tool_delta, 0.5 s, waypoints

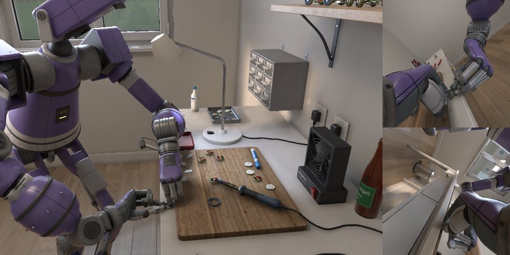R -92 549 705, 97 12 22, -22 0 98, 0, tips 15 38 124, 16 56 125, 6 44 74, -10 40 66. L -64 542 713, 11 97 -20, -10 21 97, 0, tips 21 -44 80, 17 -47 124, 7 -44 75, -10 -40 66. Camera 1316, 0 40 92, 100 1 0

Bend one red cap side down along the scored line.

R501500503500500500501t501508498i501494498m500500496r500500496 L500502508499500500500t500500500i500499501m500500500r500500500
